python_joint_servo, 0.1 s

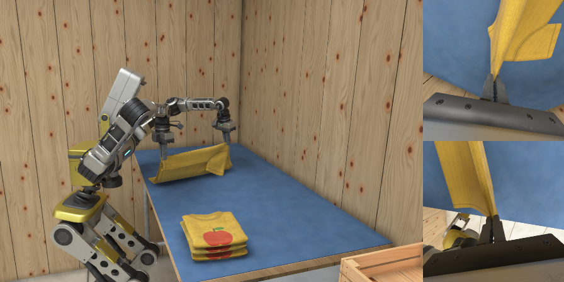R joints 141 13 -101 109 -41 78 40, 271 17 156, 0 1 -100, 72 -70 0, 4. L joints 129 35 -122 69 -70 91 -108, 549 300 157, 15 15 -98, -72 70 0, 4. Torso joints 224. Base. Camera 587 -1436 611, -7 97 -25, 100 7 1
right.servo_j([2.469, 0.219, -1.757, 1.894, -0.718, 1.369, 0.703])
right.gripper.move(0.004)
left.servo_j([2.250, 0.613, -2.136, 1.208, -1.225, 1.583, -1.892])
left.gripper.move(0.004)
torso.move(0.224)
base.move(0.000, 0.000, 0.000)

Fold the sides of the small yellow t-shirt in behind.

right.servo_j([2.465, 0.302, -1.748, 1.931, -0.725, 1.420, 0.604])
right.gripper.move(0.005)
left.servo_j([2.302, 0.643, -2.141, 1.300, -1.216, 1.620, -1.766])
left.gripper.move(0.005)
